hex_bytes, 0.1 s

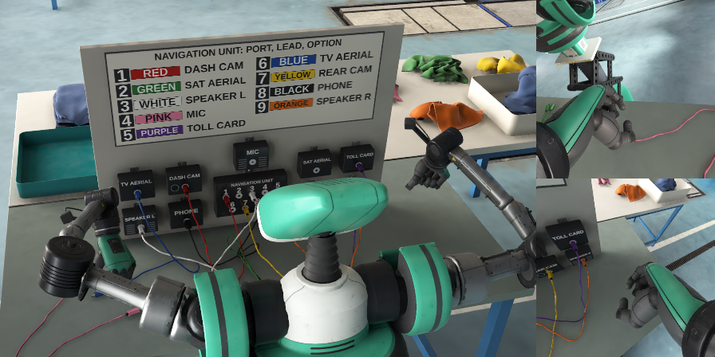R 406 1015 1437, -42 91 1, 56 25 79, 9, tips 18 30 106, 17 65 108, 7 43 74, -10 40 66, -22 39 59. L -353 1145 1158, -25 94 -25, -69 1 72, 12, tips 17 -28 107, 18 -66 108, 6 -43 74, -10 -40 66, -21 -39 60. Base. Camera 1272, 2 57 82, 100 -3 0

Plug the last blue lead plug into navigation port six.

800800800800800800E63800800800800800800800800800800800800800800800800800800800800800E08800800800800800800800800800800800800800800800883800800
